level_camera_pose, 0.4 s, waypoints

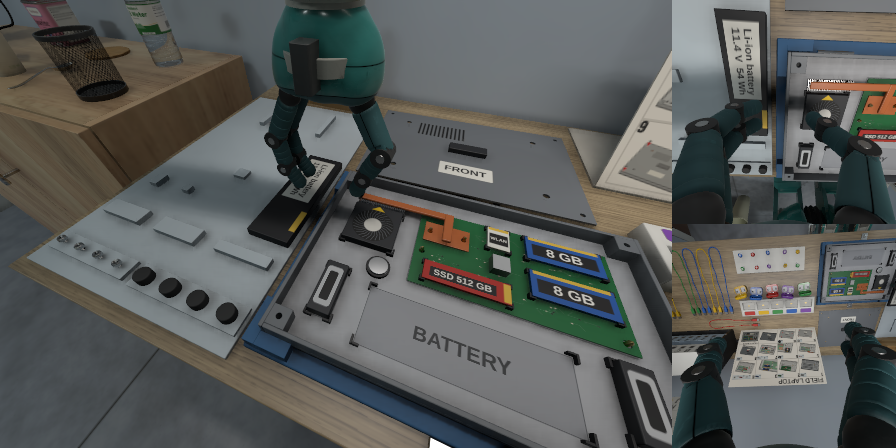R 468 -248 49, 0 100 0, -93 0 37, 126, tips 0 -75 146, 12 74 147, -12 74 147. L -7 173 221, 0 100 0, 92 0 -39, 48, tips 0 33 146, 12 -32 147, -12 -32 147. Base. Head 22 49. Camera 236, 0 75 66, 100 0 0
R617438262500600500407500537126t500500500i500500500m500500500 L498543305500600500592500461048t500500500i500500500m500500500 B500500500 E500500

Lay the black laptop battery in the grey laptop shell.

L488547315500600500592500461048
